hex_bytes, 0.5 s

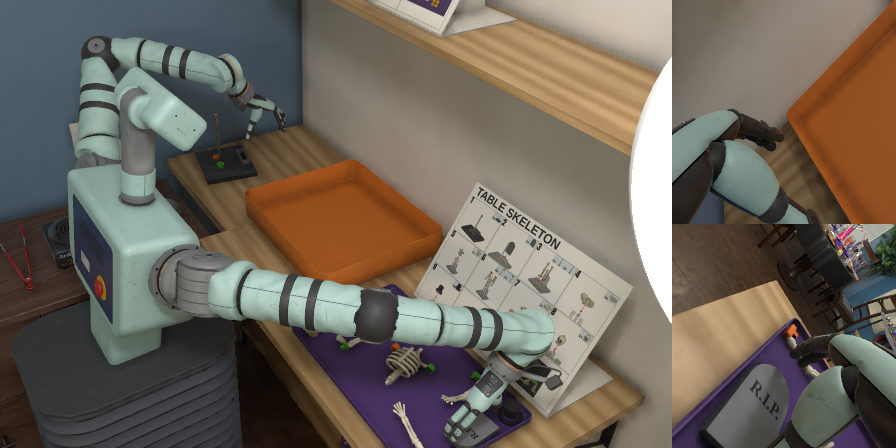R 271 1022 836, -8 99 11, -80 0 -60, 81, tips 13 -20 98, 18 98 99, 3 99 100. L -165 815 1571, 0 100 0, -83 0 -56, 81, tips 13 10 103, 18 -89 104, 3 -90 105. Base. Camera 1059, 1 57 82, 100 -2 0

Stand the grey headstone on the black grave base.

7FD802910800800800000800800800800800800800800800800800800800800800000800800800800800800800800800800800800
